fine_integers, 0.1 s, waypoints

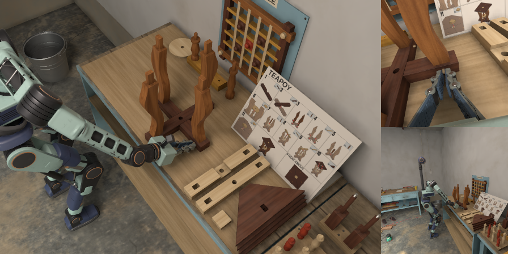R 457 -488 35, 85 -1 -53, 0 -100 2, 6. Base. Camera -38 -1112 1247, 37 46 -81, 79 -61 1
45653,-48776,3457,27365,74,15112,641,0,0,0

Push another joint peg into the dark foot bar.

45563,-48775,3464,27363,74,15120,45,-2,50,0
